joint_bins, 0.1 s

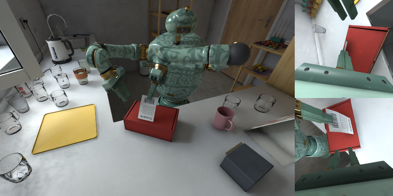R joints 126 37 -91 81 -86 104 -79, 588 -128 970, -12 46 -88, 99 8 -10, 28. L joints 139 13 -98 114 -140 97 -13, 553 -20 974, 71 -9 -70, -70 -6 -71, 0. Torso joints 141. Base. Camera 1037 171 1369, -73 -31 -61, -38 92 -1

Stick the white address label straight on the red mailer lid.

128 128 128 128 128 128 128 59 127 127 126 132 125 129 132 0 128 128 128 128
